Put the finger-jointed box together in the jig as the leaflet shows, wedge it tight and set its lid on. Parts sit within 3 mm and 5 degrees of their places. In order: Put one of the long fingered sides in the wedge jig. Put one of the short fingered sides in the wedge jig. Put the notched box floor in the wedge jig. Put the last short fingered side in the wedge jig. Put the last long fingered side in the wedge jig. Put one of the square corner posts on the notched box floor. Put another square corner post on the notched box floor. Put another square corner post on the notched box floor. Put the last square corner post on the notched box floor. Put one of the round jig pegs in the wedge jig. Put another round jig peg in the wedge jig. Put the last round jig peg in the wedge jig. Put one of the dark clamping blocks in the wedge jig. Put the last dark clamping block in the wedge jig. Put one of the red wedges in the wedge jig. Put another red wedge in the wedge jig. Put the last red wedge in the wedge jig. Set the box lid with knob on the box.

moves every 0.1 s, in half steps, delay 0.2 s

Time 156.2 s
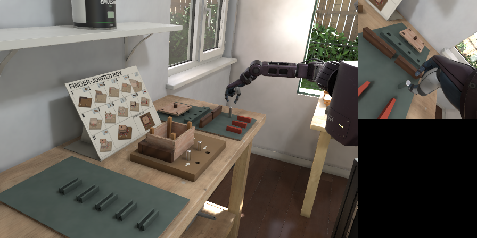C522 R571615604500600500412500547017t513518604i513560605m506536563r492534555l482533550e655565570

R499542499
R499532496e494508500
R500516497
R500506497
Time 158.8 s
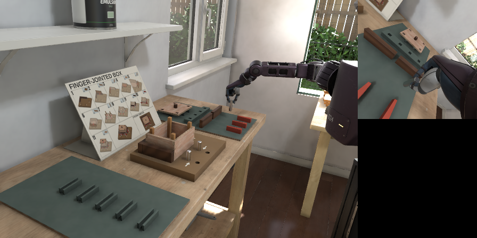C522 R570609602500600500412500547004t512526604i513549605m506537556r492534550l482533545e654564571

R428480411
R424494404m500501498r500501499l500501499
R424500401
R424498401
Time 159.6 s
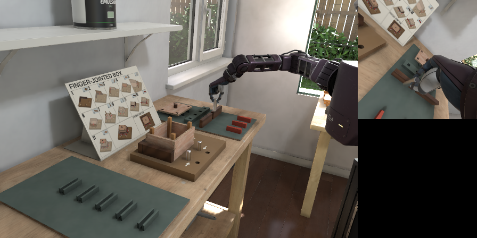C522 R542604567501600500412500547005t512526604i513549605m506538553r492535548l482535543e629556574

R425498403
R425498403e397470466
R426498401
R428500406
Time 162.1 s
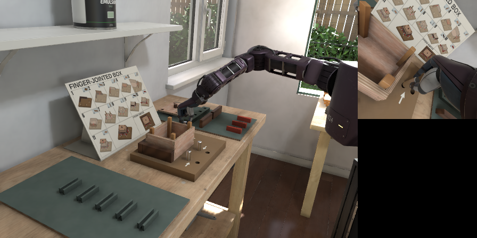C522 R511616528500600500412500547005t513525604i513548605m506538553r491535547l482535543e584551555

R501512499
R503512497
R503512497
R501510499
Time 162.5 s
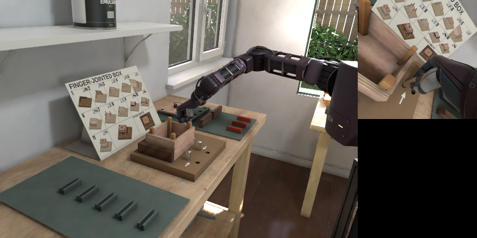C522 R511618528503600501412502547005t513525604i513548605m506538553r491535547l482535543e583552554

R501510499
R501510499
R503510497
R503510497
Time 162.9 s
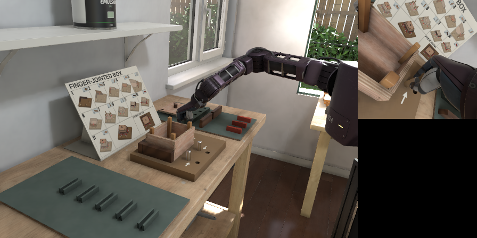C522 R511621528502600501412502547005t513525604i513548605m506538553r491535547l482535543e583553554

R501508499
R501508499
R501508499
R501506499
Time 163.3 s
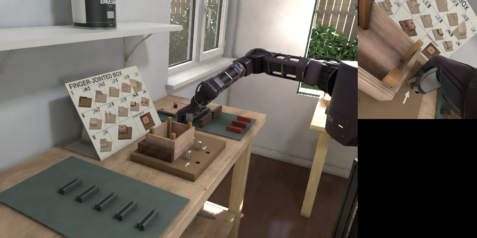C522 R511623528502600501412502547005t513525604i513548605m506538553r491535547l482535543e583554554

hold
hold
Rt502513496i502489496r500501500
Rt501505499i501495499
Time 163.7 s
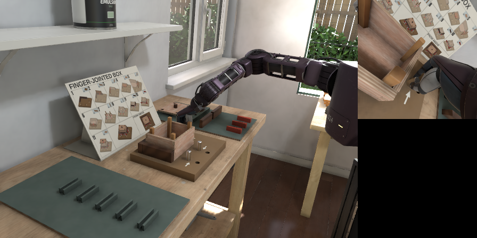C522 R511624528502600501412502547006t513525604i513549606m506538553r491536547l482535543e583555553

Rt500499500i500501500r500499500
Rt500497500i500502500r500499500
Rt500495500i499504500
Rt500493500i499509499m500499504r500500503l500499503
Rt500496500r500499503
Rt500499500i500505500m499499506r500499506l501498505
Rt500502500m499500505l500499503
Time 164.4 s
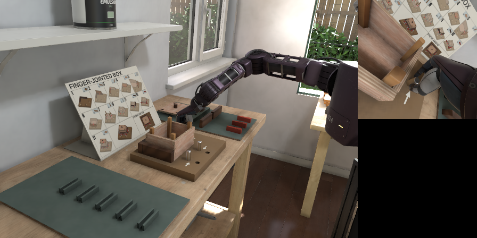C522 R511624528502600501412502547014t512519604i513555605m506537555r491535549l482535544e583555554

R503488497m500500502l500500502
R503474500t500501500m500500502r500500502l500500501
R504450504m500500502r500500502l500500501
R507432507
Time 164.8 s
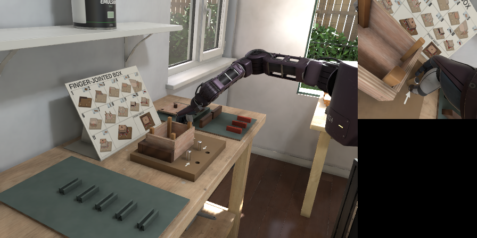C522 R511623528502600501412502547015t513520604i513559606m505536559r491534554l482534548e583554554

R507432504m500500502l500500501e518466513
R506446503
R503470500l501500501
hold
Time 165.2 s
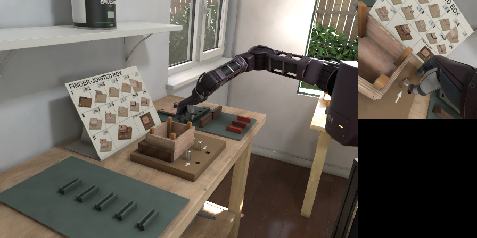C522 R512613529502600501412502547015t513520604i513559606m505536561r491534555l481533549e586550556

hold
Rl500499500
hold
Ri500501500
Rt500494501i500507501m500501507
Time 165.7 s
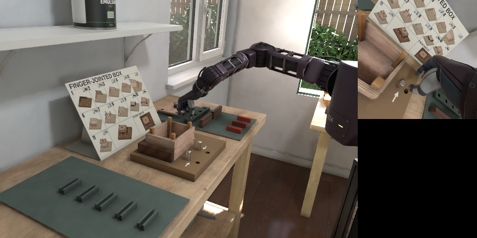C522 R512609530502600501412502547015t513520604i513559606m505536562r491534555l482533550e586548556

Rt500484502i500518501m499509526
Rt500475500i503524499m499531539
Rt500476498i505521498m498550534
Rt500484497i504513498m501538518
R501498499i505506499m501524503
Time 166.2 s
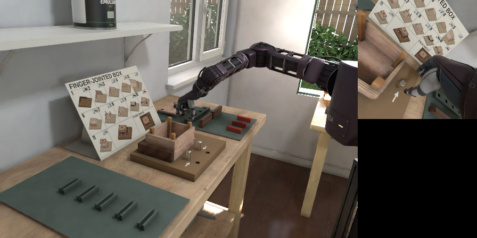C522 R512609530502600501412502547052t512501606i514580606m504553597r491534555l482533550e586548556

Rm502511499
Ri502501500m501507499
hold
hold
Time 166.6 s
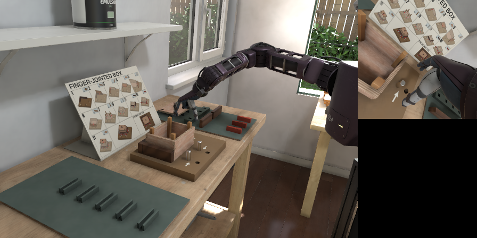C522 R512609530502600501412502547080t512490603i520589604m505586606r491534555l482533550e586548556

R511502514499500501500t500514501i500491501m500490500
R521504536t500517501i500488501m500488500
R539510568497500503500t500515501i500488500m500488500
R551512590496500504500t500513500i500489500m500488500
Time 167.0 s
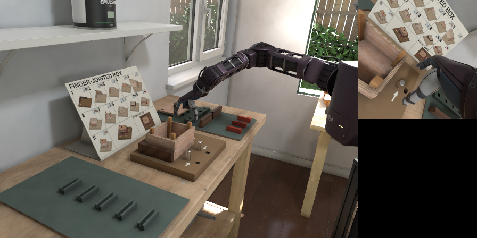C522 R513609531502600500412502547074t512497604i520583606m505584605r491534555l482533550e587548557

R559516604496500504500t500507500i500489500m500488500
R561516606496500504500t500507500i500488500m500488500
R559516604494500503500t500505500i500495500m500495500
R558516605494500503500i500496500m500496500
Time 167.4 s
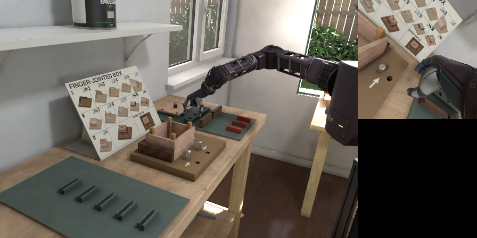C522 R524613552499600497412501547042t512512604i520567606m505567605r491534555l482533550e606553568

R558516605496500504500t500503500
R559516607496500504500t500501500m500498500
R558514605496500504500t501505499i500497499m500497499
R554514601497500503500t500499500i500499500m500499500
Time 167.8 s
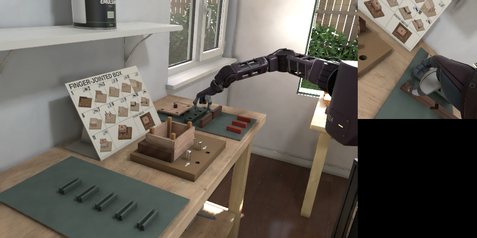C522 R535616572497600493412500547034t512516605i520563606m505563605r491534555l482533550e622556573

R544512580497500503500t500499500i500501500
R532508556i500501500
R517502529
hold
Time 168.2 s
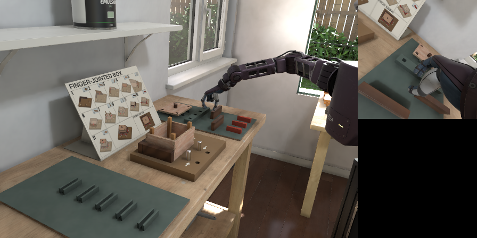C522 R543618588495599491412500547033t513517604i520562605m505562605r491534555l482533550e630557574

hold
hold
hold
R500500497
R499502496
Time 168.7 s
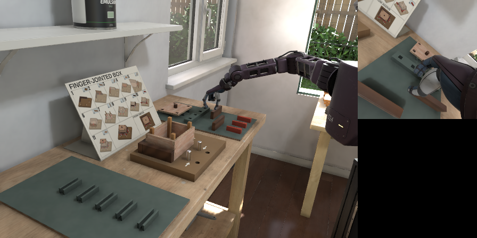C522 R544619590495599491412500547033t513516604i520562605m505562605r491534555l482533550e632557574

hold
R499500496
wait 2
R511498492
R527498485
